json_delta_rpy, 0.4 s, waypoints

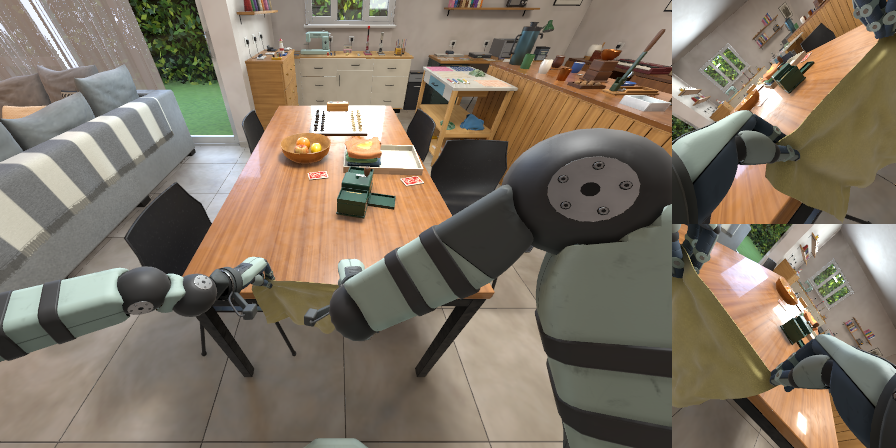R 455 -21 864, 25 1 -97, 97 6 25, 0, tips 11 35 106, 15 40 105, 3 41 106, -11 39 102. L 481 165 835, 19 -24 -95, -93 25 -25, 0, tips 13 -34 106, 18 -43 106, 5 -40 106, -11 -38 103. Base. Head 0 42. Camera 137 2 1340, 74 0 -67, 0 -100 0

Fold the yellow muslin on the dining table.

{"right": {"position": {"x": 3.9, "y": -1.2, "z": -4.5}, "rotation": {"roll": -0.1, "pitch": 0.0, "yaw": -0.5}, "thumb": {"thumb_x": 3.9, "thumb_y": 19.3, "thumb_z": -6.7}, "index": {"index_x": 1.8, "index_y": -9.3, "index_z": -3.6}, "middle": {"middle_x": 0.3, "middle_y": -5.3, "middle_z": -2.6}, "ring": {"ring_x": 0.0, "ring_y": 0.3, "ring_z": 0.3}}, "left": {"position": {"x": 3.7, "y": 0.1, "z": -3.8}, "rotation": {"roll": 0.4, "pitch": 0.0, "yaw": -1.0}, "thumb": {"thumb_x": 1.3, "thumb_y": -21.4, "thumb_z": -7.8}, "index": {"index_x": -1.7, "index_y": 11.3, "index_z": -4.7}, "middle": {"middle_x": -0.3, "middle_y": 6.0, "middle_z": -2.9}, "ring": {"ring_x": 0.0, "ring_y": 0.1, "ring_z": 0.0}}, "base": {"forward": 0.1, "left": -0.1, "turn_left": 0.0}, "head": {"pan": 0.0, "tilt": 0.1}}
